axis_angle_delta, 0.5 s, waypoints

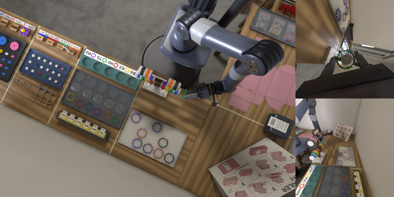R 343 143 132, 56 -77 -32, 50 1 87, 61. Base. Camera 512 -11 1108, -6 -4 -100, -41 91 -1

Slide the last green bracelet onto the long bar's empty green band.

position: 0.0 -2.0 0.0; gripper: 5.8
